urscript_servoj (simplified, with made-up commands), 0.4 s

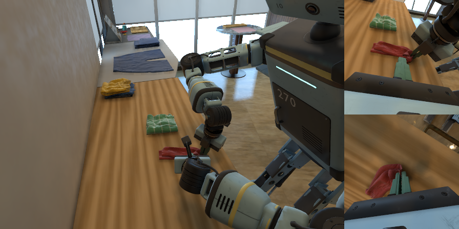R joints 101 25 -104 116 64 -89 56, 393 -101 824, 15 -17 -97, -63 75 -23, 4. L joints 84 28 -78 86 -60 53 -71, 474 -30 892, -22 -84 -50, -97 26 -1, 0. Torso joints 438. Base. Camera 652 506 1445, -18 -82 -55, -97 24 -4
right: servoj([1.7611, 0.4317, -1.8209, 2.0268, 1.1124, -1.5479, 0.9709])
right: rq_move(246)
left: servoj([1.4711, 0.4877, -1.3651, 1.4961, -1.0466, 0.9182, -1.2415])
left: rq_move(255)
set_torso([0.438])
set_base([0.000, 0.000, 0.0000])

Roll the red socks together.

right: servoj([1.7546, 0.5608, -1.7238, 2.0123, 1.2792, -1.4223, 0.7692])
right: rq_move(252)
left: rq_move(248)
